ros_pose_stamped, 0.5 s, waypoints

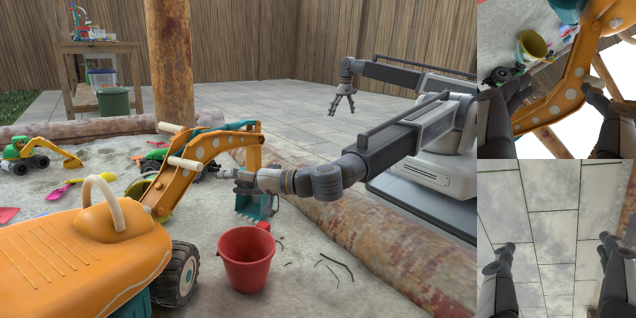R 669 20 268, 0 0 -100, 0 100 0, 126, tips 0 -75 146, 12 74 147, -12 74 147. L 100 909 273, 78 59 -20, -37 70 61, 76, tips 0 47 145, 12 -46 147, -12 -45 146. Camera -559 1191 601, 85 -39 -35, -42 -91 0
right_pose: {position: {x: 0.6694, y: 0.0205, z: 0.2680}, orientation: {x: 0.000, y: -1.000, z: 0.001, w: 0.001}}
right_gripper: {position: 0.1261}
right_thumb: {thumb_x: 0.0000, thumb_y: -0.0749, thumb_z: 0.1456}
right_index: {index_x: 0.0115, index_y: 0.0736, index_z: 0.1467}
right_middle: {middle_x: -0.0115, middle_y: 0.0736, middle_z: 0.1467}
left_pose: {position: {x: 0.0997, y: 0.9087, z: 0.2732}, orientation: {x: 0.010, y: 0.774, z: 0.390, w: 0.499}}
left_gripper: {position: 0.0755}
left_thumb: {thumb_x: 0.0000, thumb_y: 0.0471, thumb_z: 0.1454}
left_index: {index_x: 0.0115, index_y: -0.0456, index_z: 0.1465}
left_middle: {middle_x: -0.0115, middle_y: -0.0454, middle_z: 0.1464}

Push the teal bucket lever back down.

right_pose: {position: {x: 0.6695, y: 0.0203, z: 0.2680}, orientation: {x: 0.000, y: -1.000, z: 0.001, w: 0.000}}
left_pose: {position: {x: 0.0483, y: 0.9652, z: 0.3246}, orientation: {x: -0.223, y: 0.671, z: 0.319, w: 0.632}}
left_gripper: {position: 0.0758}
left_thumb: {thumb_x: 0.0000, thumb_y: 0.0469, thumb_z: 0.1454}
left_index: {index_x: 0.0115, index_y: -0.0455, index_z: 0.1466}
left_middle: {middle_x: -0.0115, middle_y: -0.0453, middle_z: 0.1463}
